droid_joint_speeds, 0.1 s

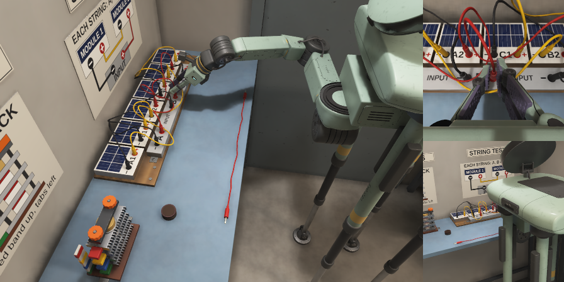R joints 90 92 -75 121 -107 65 38, 746 -212 78, 70 -4 -71, -6 -100 0, 11. Torso joints 574. Camera 499 699 806, 8 -67 -74, -99 -12 -1

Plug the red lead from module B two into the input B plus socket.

[-0.01, -0.07, -0.11, 0.00, -0.12, -0.05, 0.02, 0.98, -0.001]
